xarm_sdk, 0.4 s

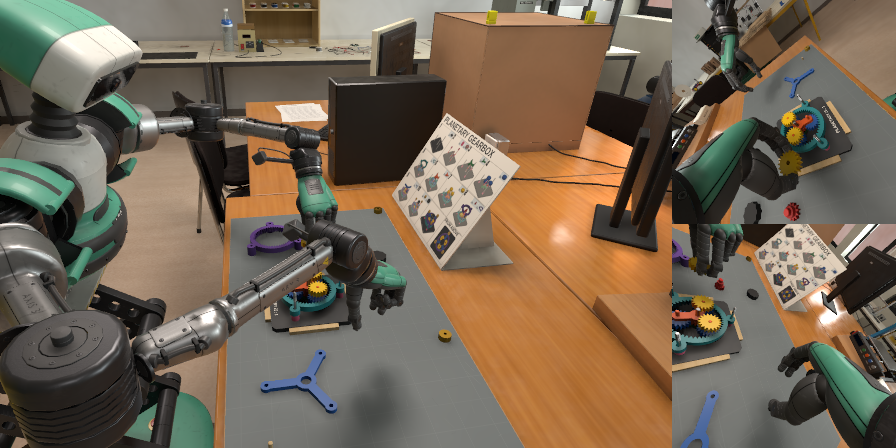R 568 -190 861, 0 1 -100, 76 65 0, 43, tips 15 18 125, 24 76 125, 6 76 126, -10 40 66, -22 39 60. L 506 92 846, 0 0 -100, -16 99 0, 29, tips 15 -22 124, 24 -65 126, 7 -65 126, -10 -41 58, -21 -41 52. Base. Camera 401 -784 1377, 16 86 -49, 98 -17 2
right.set_servo_cartesian([568.2, -190.3, 860.8, 179.8, -0.3, 130.2])
right.set_gripper_position(377)
right.move_thumb(15.3, 18.1, 124.5)
right.move_index(23.9, 75.7, 125.2)
right.move_middle(6.4, 75.7, 125.8)
right.move_ring(-10.1, 40.0, 66.0)
right.move_little(-21.6, 38.7, 59.9)
left.set_servo_cartesian([506.3, 91.8, 845.7, -179.9, 0.1, -170.5])
left.set_gripper_position(254)
left.move_thumb(15.0, -21.6, 124.4)
left.move_index(23.7, -65.5, 125.7)
left.move_middle(6.8, -65.0, 125.7)
left.move_ring(-9.6, -41.1, 57.5)
left.move_little(-21.2, -40.6, 52.2)
base.move(0.0, 0.0, 0.0)

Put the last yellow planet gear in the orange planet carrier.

right.set_servo_cartesian([568.1, -190.1, 860.7, 179.8, -0.3, 130.1])
right.set_gripper_position(376)
right.move_thumb(15.2, 18.5, 124.5)
right.move_index(23.9, 75.9, 125.2)
right.move_middle(6.4, 75.8, 125.8)
right.move_ring(-10.2, 40.3, 65.5)
right.move_little(-21.1, 39.2, 59.5)
left.set_servo_cartesian([463.3, 8.1, 841.4, -179.9, 0.0, -186.1])
left.set_gripper_position(122)
left.move_thumb(16.0, -32.5, 122.4)
left.move_index(22.9, -61.3, 124.8)
left.move_middle(6.6, -59.1, 123.7)
left.move_ring(-10.1, -41.7, 56.4)
left.move_little(-21.2, -41.7, 51.4)
base.move(0.0, -0.1, 0.0)
